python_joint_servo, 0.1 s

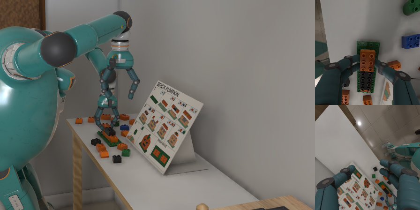R joints 85 96 -49 126 113 -98 -103, 338 -307 325, 1 1 -100, -92 39 0, 56, tips 0 -37 146, 12 36 147, -12 36 147. L joints 73 67 -82 125 -107 73 89, 344 208 48, -2 0 -100, 97 22 -2, 28, tips 0 22 145, 12 -23 146, -12 -23 146. Torso joints 470. Base. Camera 162 -1742 681, 20 94 -26, 98 -20 4
right.servo_j([1.482, 1.678, -0.849, 2.200, 1.977, -1.711, -1.790])
right.gripper.move(0.056)
right.move_thumb(0.000, -0.037, 0.146)
right.move_index(0.012, 0.036, 0.147)
right.move_middle(-0.012, 0.036, 0.147)
left.servo_j([1.276, 1.175, -1.424, 2.186, -1.870, 1.276, 1.560])
left.gripper.move(0.028)
left.move_thumb(0.000, 0.022, 0.145)
left.move_index(0.012, -0.023, 0.146)
left.move_middle(-0.012, -0.023, 0.146)
torso.move(0.470)
base.move(0.000, 0.000, 0.000)

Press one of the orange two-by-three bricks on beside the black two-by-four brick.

left.servo_j([1.272, 1.173, -1.426, 2.181, -1.875, 1.272, 1.558])
left.gripper.move(0.012)
left.move_thumb(0.000, 0.014, 0.143)
left.move_index(0.012, -0.016, 0.145)
left.move_middle(-0.012, -0.016, 0.145)
